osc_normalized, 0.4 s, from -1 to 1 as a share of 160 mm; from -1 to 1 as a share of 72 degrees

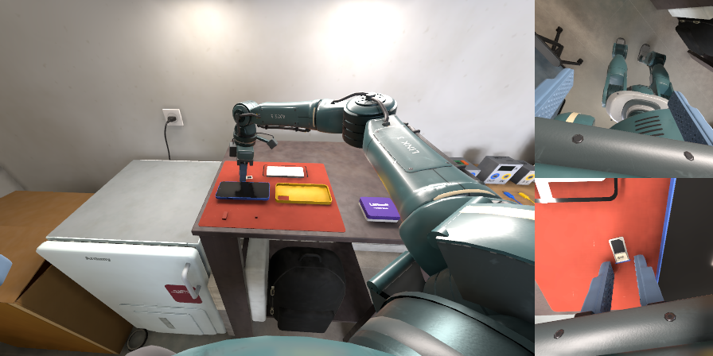R 593 -233 15, 5 13 -99, -93 36 0, 25. L 250 144 278, 0 0 -100, 0 -100 0, 110. Base. Head -30 38. Camera 104 -44 399, 68 -40 -61, -51 -86 0

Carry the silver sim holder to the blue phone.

[0.001, 0.005, -0.024, -0.073, 0.028, 0.011, 0.54, 0.000, 0.000, 0.000, 0.000, 0.000, 0.000, -1.00, 0.000, 0.000, 0.000, 0.000, 0.000]
